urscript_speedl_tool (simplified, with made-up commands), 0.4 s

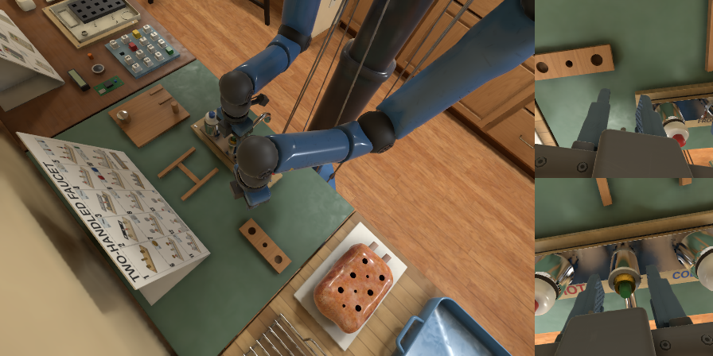R -3 726 444, 0 100 0, -71 0 70, 50. L 41 665 238, 0 100 0, -43 0 90, 32. Base. Camera 1702, 12 91 40, 99 -13 0

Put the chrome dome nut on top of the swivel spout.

right: speedl(in_tool([0.000, 0.001, -0.028, 0.00, 0.00, 0.00]), a=5)
right: rq_move(119)
left: speedl(in_tool([0.000, 0.000, 0.000, 0.00, 0.00, 0.00]), a=5)
left: rq_move(169)
set_base([0.000, 0.000, 0.000])
